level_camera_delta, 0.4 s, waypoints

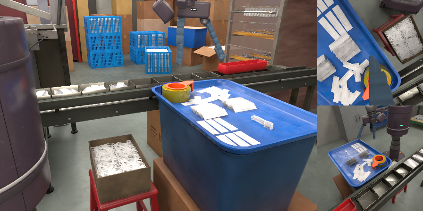R 79 163 805, -2 100 -1, -100 -2 4, 116. Camera 1056, 0 37 93, 100 -1 0

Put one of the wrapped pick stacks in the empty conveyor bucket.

R543565479507474504500
